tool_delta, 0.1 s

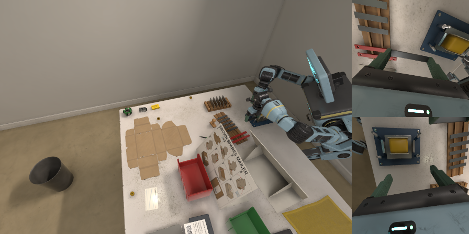R 627 960 991, -10 96 -26, -88 -21 -43, 101. L 550 990 831, 1 100 -1, 94 -1 34, 95. Base. Camera 1107, -2 75 66, 100 3 0

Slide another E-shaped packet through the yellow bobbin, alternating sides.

R461518502477504468509 L506565491501500505487 B500500500
